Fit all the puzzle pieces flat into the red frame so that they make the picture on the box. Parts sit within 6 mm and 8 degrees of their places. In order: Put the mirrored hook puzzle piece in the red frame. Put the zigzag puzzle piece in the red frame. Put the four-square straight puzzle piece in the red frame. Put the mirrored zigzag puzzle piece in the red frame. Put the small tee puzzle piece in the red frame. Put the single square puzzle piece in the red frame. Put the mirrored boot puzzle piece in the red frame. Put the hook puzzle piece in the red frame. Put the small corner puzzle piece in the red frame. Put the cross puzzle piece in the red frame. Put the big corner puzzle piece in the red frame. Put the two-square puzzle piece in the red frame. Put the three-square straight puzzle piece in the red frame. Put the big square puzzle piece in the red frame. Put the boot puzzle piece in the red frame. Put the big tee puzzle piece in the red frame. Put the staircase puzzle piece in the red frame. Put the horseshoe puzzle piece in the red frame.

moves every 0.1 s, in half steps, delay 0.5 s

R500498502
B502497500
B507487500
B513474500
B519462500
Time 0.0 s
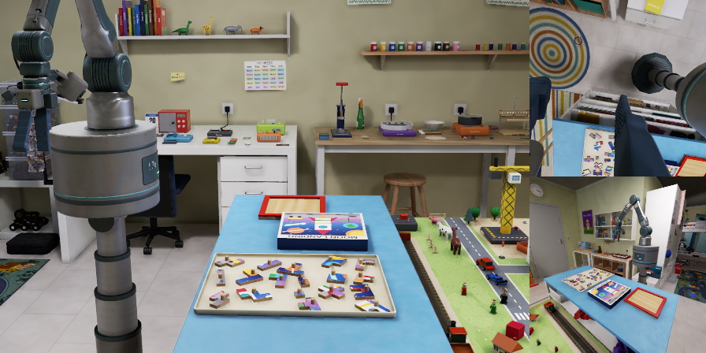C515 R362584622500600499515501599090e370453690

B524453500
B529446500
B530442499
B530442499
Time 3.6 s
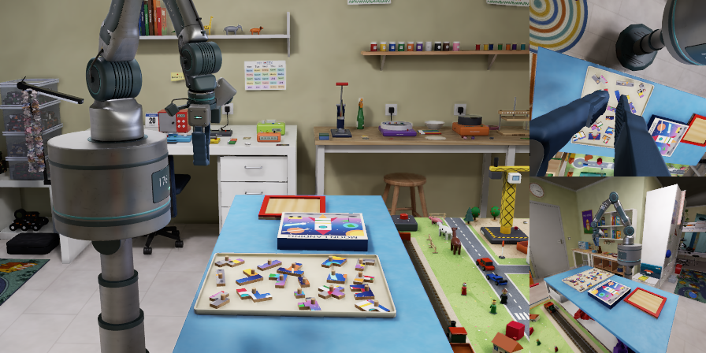C515 R468591613497599512502488599015e426454649

R624508559507494497500
R624508559
R624508559505496497500
R624508559505496497500
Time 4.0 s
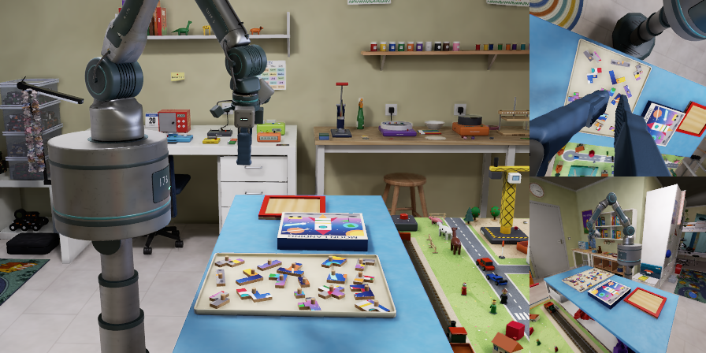C515 R496593626496599516498484599015e443462652

R624508559507494497500
R625508557
R625508557505496497500
R615508555505496495500
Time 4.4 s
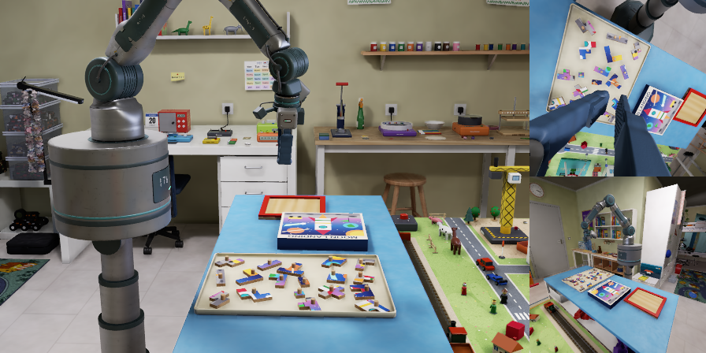C515 R521595638496598519495481598015e458471656

R604508549505494495500
R586506539505496497500
R569504531505496497500
R546502522507498497500
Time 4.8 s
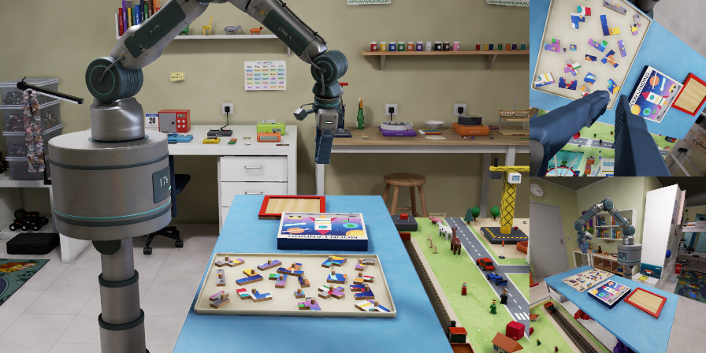C515 R546597650495597522492478597015e472484660

R528500514505498497500
R511498506
hold
hold
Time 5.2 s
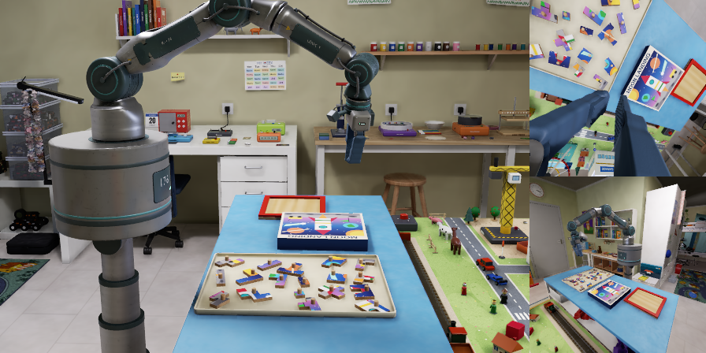C515 R565599658495597525488475596015e482499663

hold
hold
hold
hold
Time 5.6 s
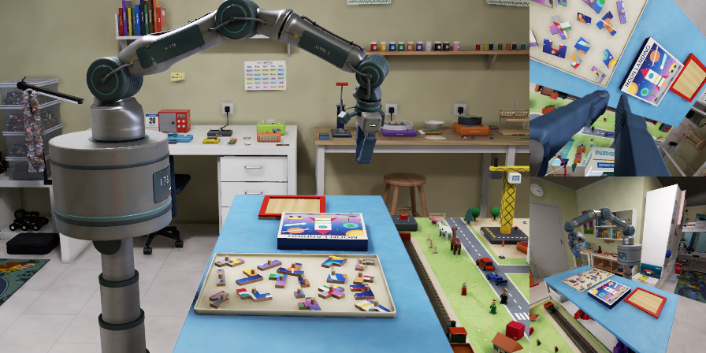C515 R569599660496596527487473595015e484503664

R496494501
hold
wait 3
R498502502
R498510502e505526497
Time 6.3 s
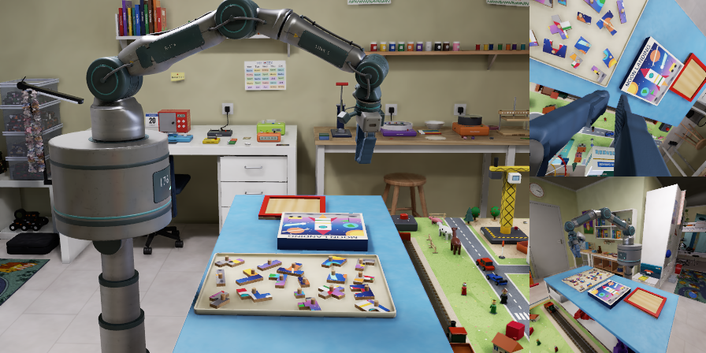C515 R569598660496596527487473595015e484503664

R496520501e505538497
R496530501e505546497
R498536502e505552497
R498544502e507558497
R496554501e507564497
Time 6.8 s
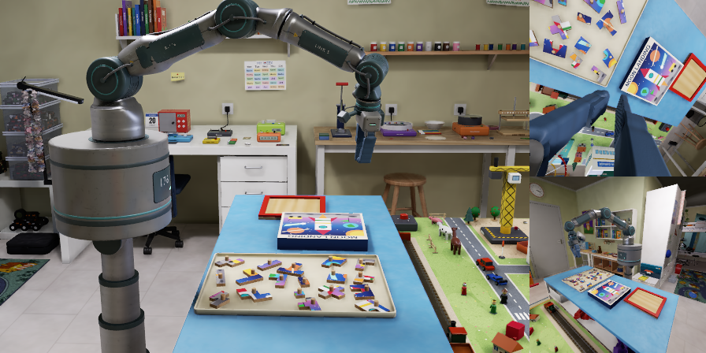C515 R569599660496596527487473595015e484504664

R498556502e507566497
R498550502e507564497
R498546502e505560497
R496544501e505558497
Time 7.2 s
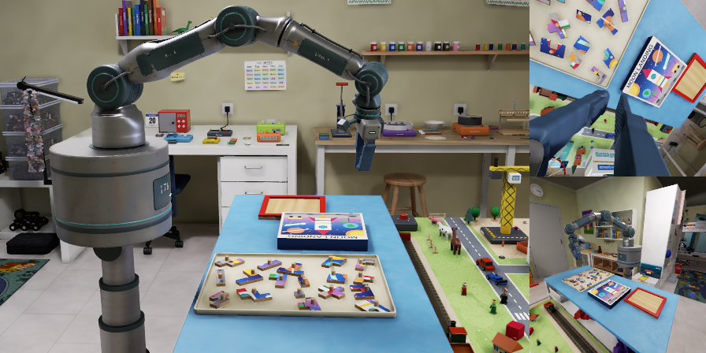C515 R569606660496596527487473595015e484512664

R496546501e505560497
R498544502e505560497
R498544502e505560497
R498546502e505560497
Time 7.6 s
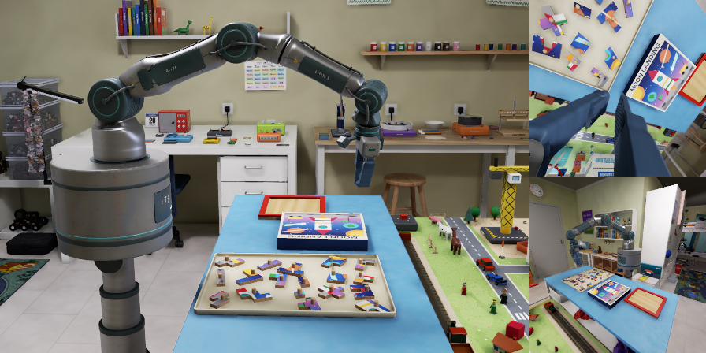C515 R569617660496596527487473595015e484522664

R498546502e505560497
R498542500e505558497
R498542500e505558497
R496544501e505558497
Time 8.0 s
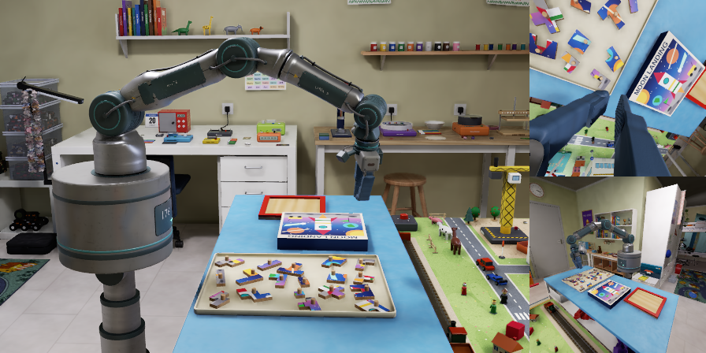C515 R568627660496596527487473595015e484532664

R496546501e504558499
R498544502e504558499
R498542502e504558499
R498544502e504558499
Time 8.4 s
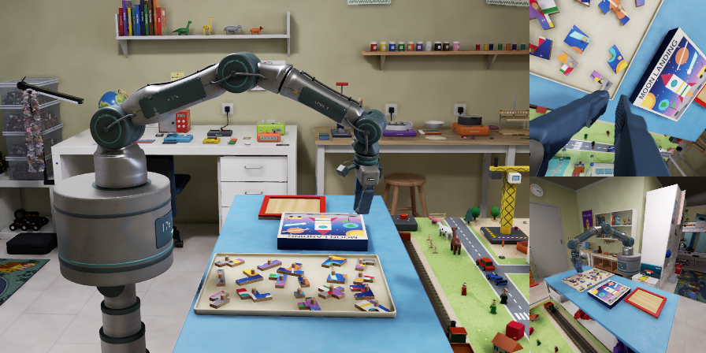C515 R569637660496596527487473595015e484542663

R498546502e505558497
R498542502e505556497
R498540502e504556499
R498544502e505558497
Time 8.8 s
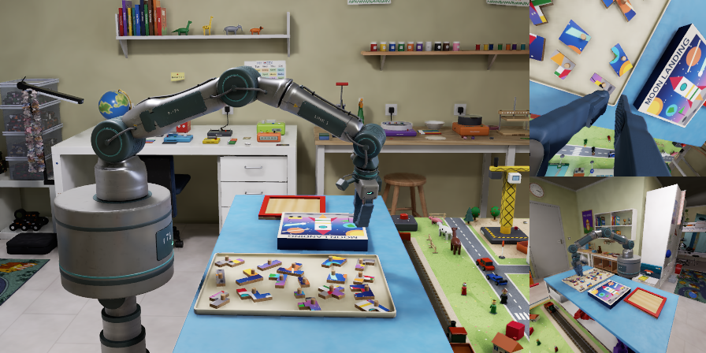C515 R568646660496596527487473595015e484551664

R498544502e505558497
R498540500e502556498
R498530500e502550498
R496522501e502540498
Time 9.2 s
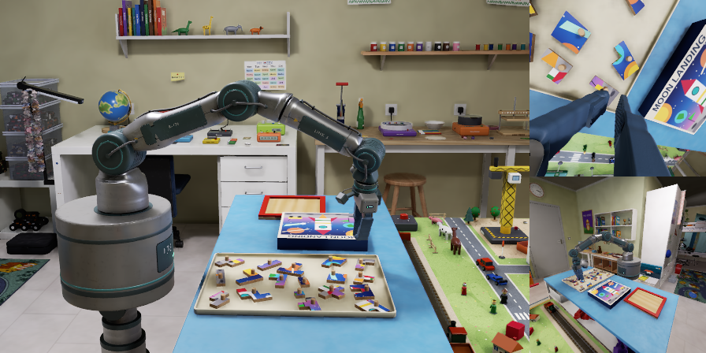C515 R568655660496596527487473595015e484561664

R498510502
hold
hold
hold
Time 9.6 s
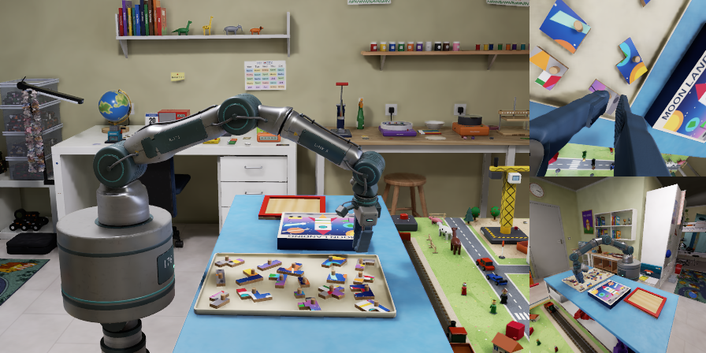C515 R568664660496596527487473595015e484570664

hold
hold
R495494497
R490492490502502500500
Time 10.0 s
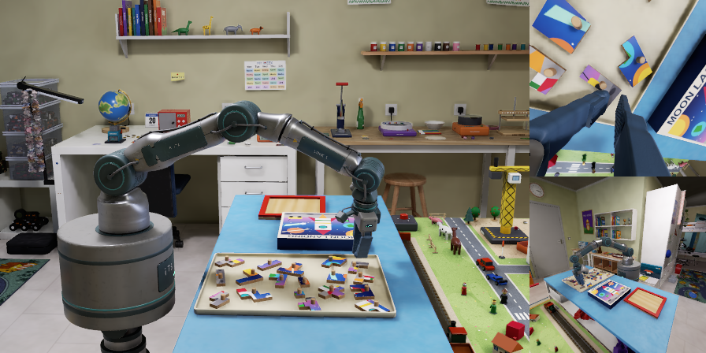C515 R568666660496596527487473595015e484572664

R480494479
R475502474500504500500
R480506479
R488508487500502500500
R495506497
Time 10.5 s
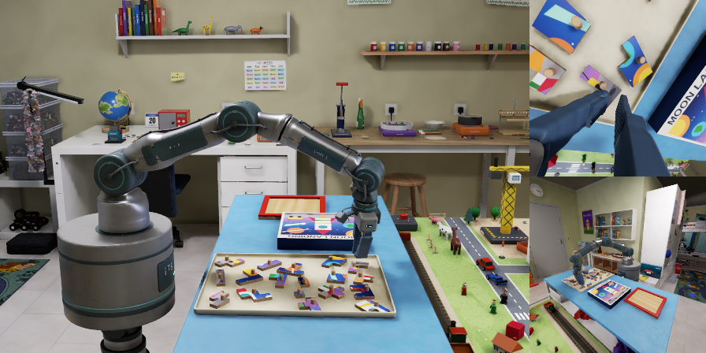C515 R568666660496596527487473595015e483571663

hold
hold
hold
hold
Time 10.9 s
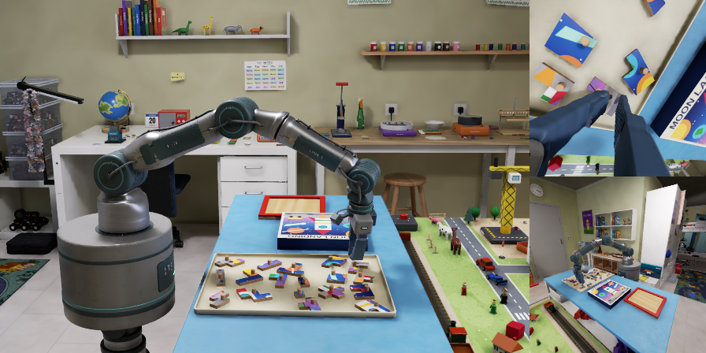C515 R565667655497596527489472595015e482569661

R498504502
R500510502498500500500
R500516502
R498518502
R496516499
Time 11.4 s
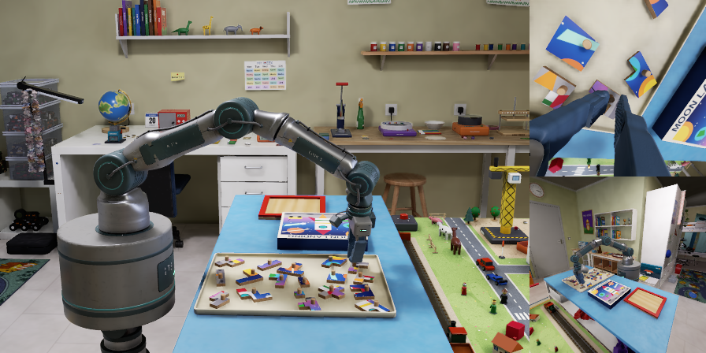C515 R564668655496596528489472595015e482569661

R498512500
R498506500
R498504502
hold
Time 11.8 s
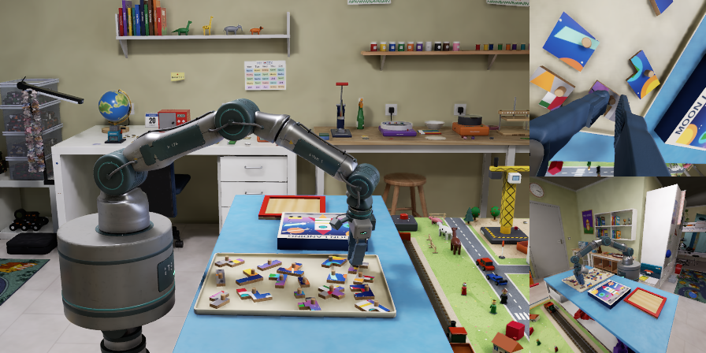C515 R565670655497596527489473596015e482570661

hold
hold
hold
R498498502500500500493
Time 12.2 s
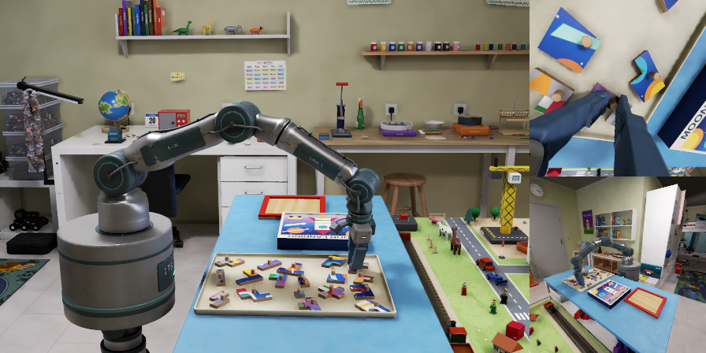C515 R564673655497596527489473596015e483572660

hold
hold
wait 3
R498494500
R498488500
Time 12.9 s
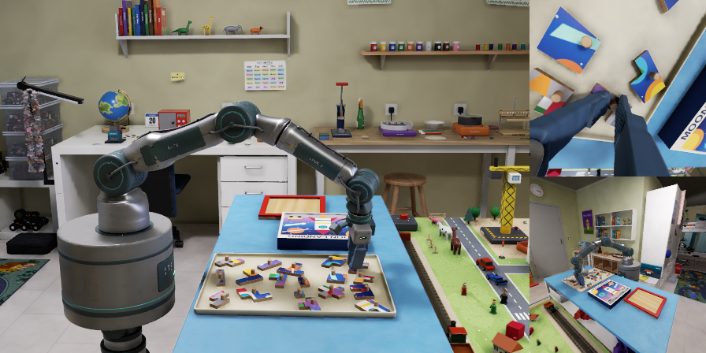C515 R564673655497596527489473596010e483572660

R500474500
R497462503
R494454511500494500500
R487450524500486500500
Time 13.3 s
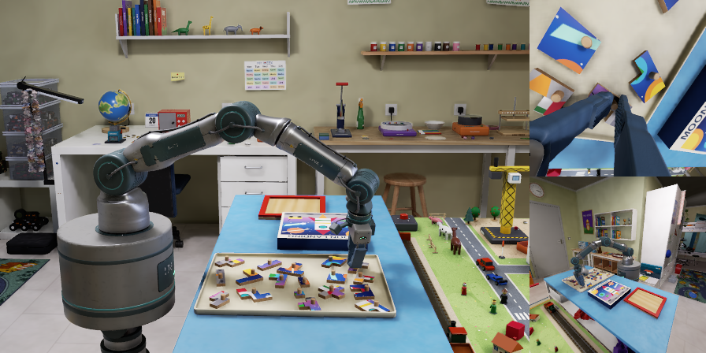C515 R564673655496596527489473596010e483572660

R475452548500476500500
R464458574500468500500
R453472598500462500500
R445484613500458500500
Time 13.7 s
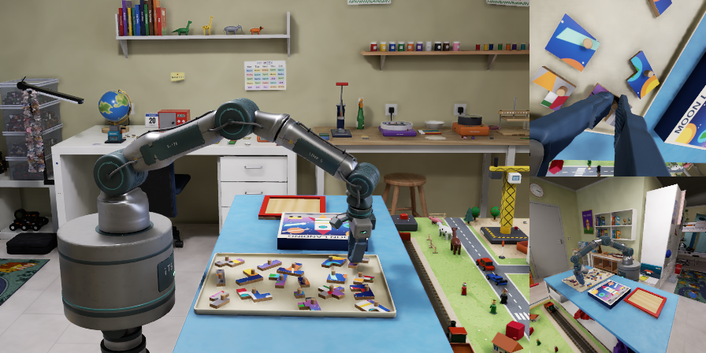C515 R564667655496596527488473595010e482568661

R442494619500456502500
R442496619502454502500
R442498619502454502500
R440496618502456502500
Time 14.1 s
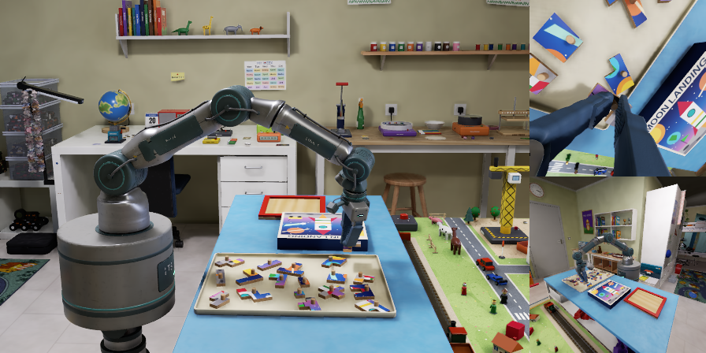C515 R558659668491596526469473591010e478558669

R440496618502456502500
R442496617502456500500
R442498617502456500500
R443496615502456502500
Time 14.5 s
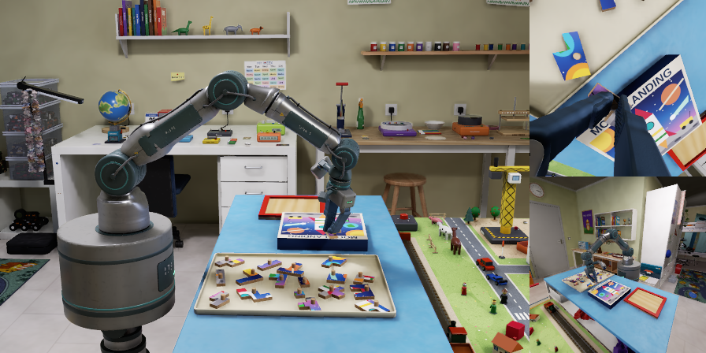C515 R546659692483596521442473577010e474550682

R443496615502456502500
R445496615502456502500
R445496615502456500500
R445496615502456500500
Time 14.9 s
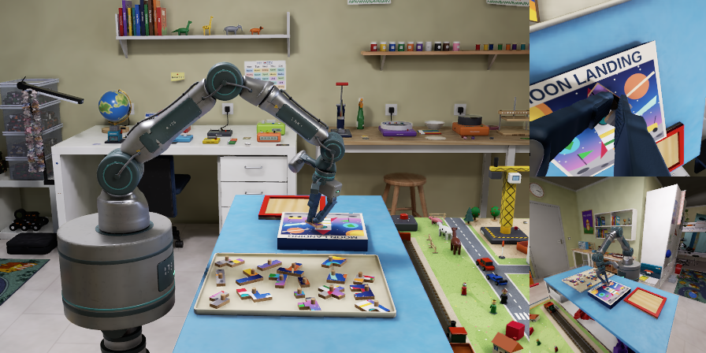C515 R535659716477596515421473555010e470546696

R443496615502456500500
R445498613502456502500
R449502606502456502500
R455508595502456500500
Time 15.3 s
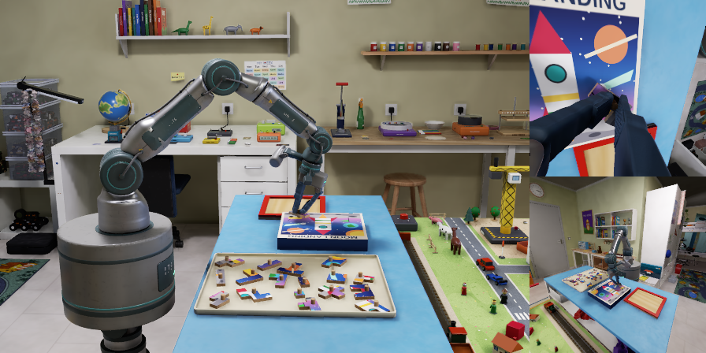C515 R524659740473596507408472528010e466545710

R463516576502460500500
R472520555502466500500
R481522531502472500500
R489516514502480500500
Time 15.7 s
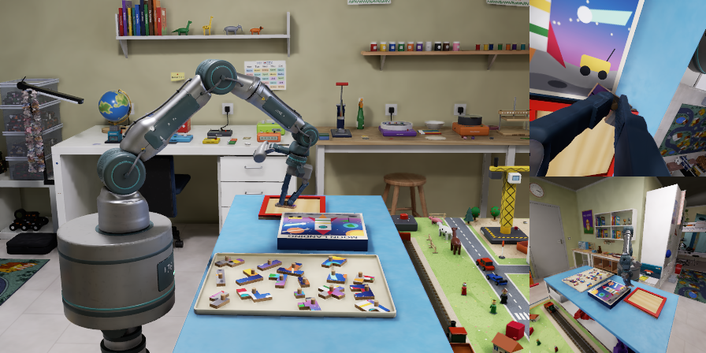C515 R513659763471596499404471498010e461547724

R495508503500490500500
hold
R498498500
R498496500502500500500
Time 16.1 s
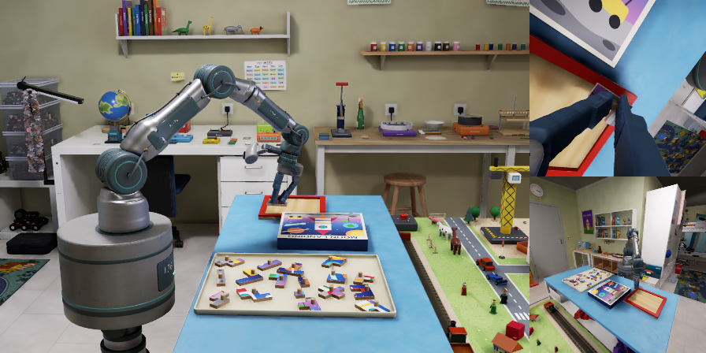C515 R507663775472596492408471474010e459551733

hold
hold
hold
hold
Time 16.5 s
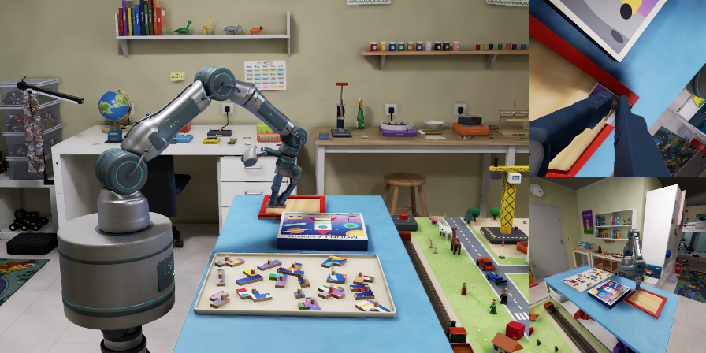C515 R507665776473596490409471470010e459552735

hold
hold
R499498496
hold
R498496498
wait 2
R496506499
